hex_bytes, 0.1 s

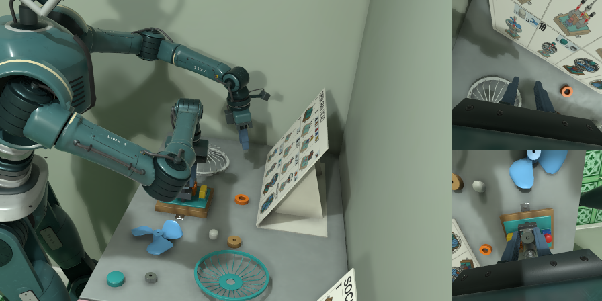R -49 790 1316, 0 100 0, -100 0 5, 29. L 117 770 1535, 21 98 3, 16 0 -99, 32. Base. Camera 882, 4 46 89, 100 -8 0

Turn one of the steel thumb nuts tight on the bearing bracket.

8047F98017F580A574BD1800800800800800800B53800800800
